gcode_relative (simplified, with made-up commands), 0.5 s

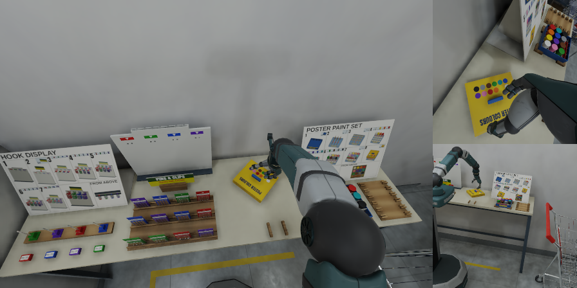R 192 629 115, -55 26 -79, 79 -15 -60, 70, tips 15 4 124, 21 89 126, 4 89 125. Base. Head 83 52. Camera -51 248 825, 8 62 -78, 99 -12 0

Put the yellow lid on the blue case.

G91 G1 X-7.4 Y1.3 Z-7.8 A-2.5 B2.1 C-18.9 S70.3
